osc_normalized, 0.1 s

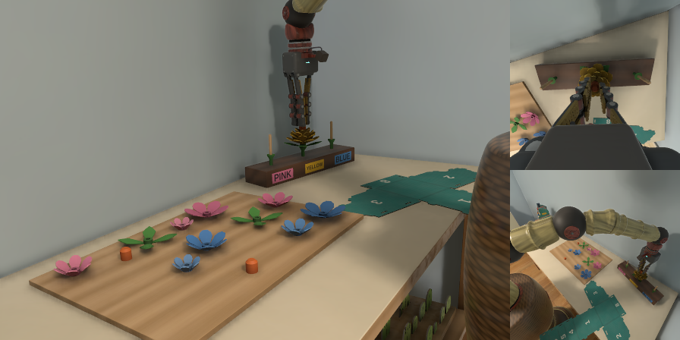R 782 -299 150, -1 0 -100, -8 -100 0, 16. Base. Camera -35 701 350, 69 -68 -26, -71 -70 -5

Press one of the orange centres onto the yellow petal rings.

[-0.002, 0.001, -0.020, 0.000, 0.000, 0.000, 0.99, 0.000, 0.000, 0.000]
